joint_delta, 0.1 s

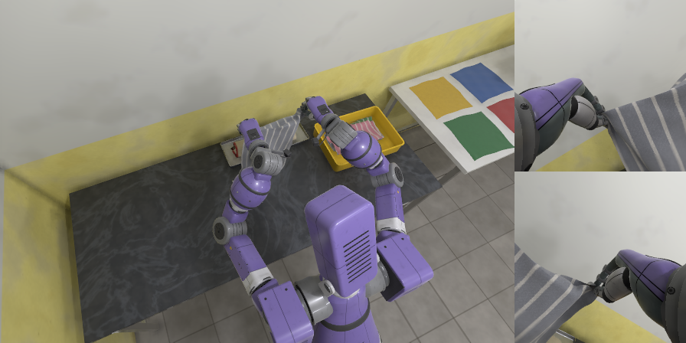R joints 103 37 -43 101 32 -81 40, 644 -176 493, 61 0 -79, 79 1 61, 0, tips 16 43 123, 22 56 126, 4 54 125, -12 49 122. L joints 99 12 -35 98 11 -93 36, 638 59 497, 62 0 -79, -79 0 -62, 0, tips 16 -39 125, 22 -52 126, 4 -49 126, -13 -47 122. Torso joints 462. Base. Camera 49 266 1308, 45 -19 -87, -38 -92 0

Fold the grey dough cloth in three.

Rt502516493i498487494m501494497r500500500 Lt502475490i497515494m501509496r500500500 B500500500
